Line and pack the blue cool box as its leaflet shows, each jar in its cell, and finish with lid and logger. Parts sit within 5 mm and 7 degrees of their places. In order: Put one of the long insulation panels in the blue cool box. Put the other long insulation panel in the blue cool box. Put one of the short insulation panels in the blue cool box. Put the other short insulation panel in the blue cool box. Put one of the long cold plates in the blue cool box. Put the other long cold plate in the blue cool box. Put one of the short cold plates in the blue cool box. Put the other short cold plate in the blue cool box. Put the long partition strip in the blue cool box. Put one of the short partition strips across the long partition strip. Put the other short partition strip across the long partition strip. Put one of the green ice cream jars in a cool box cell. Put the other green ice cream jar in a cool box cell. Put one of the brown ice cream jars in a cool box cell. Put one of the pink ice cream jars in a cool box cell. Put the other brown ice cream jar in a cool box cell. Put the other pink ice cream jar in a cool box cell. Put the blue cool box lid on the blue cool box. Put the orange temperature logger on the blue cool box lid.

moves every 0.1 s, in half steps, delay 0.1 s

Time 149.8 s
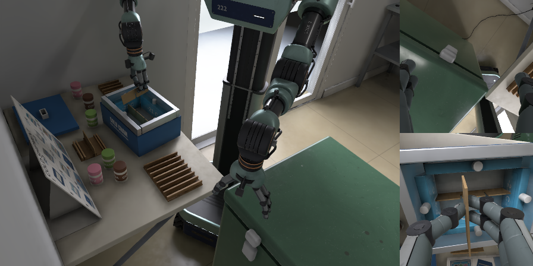C541 R450692534508599491567488426000t500492645i512507647m488507646e435611614 L540680387500600500410500543126t500575645i512426647m488426647e574624459

hold
R500516500499502504500
R501534502498502507500
R503540503
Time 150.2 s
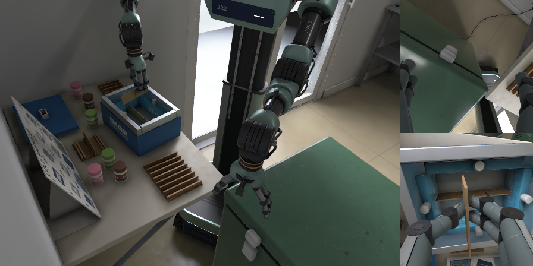C541 R449694534507599491567489426000t500492645i512507647m488507646e438614615 L539681387500600500410500543126t500575645i512426647m488426647e574624459

R503540503499502504500
R502538501
R502540501
R501536502
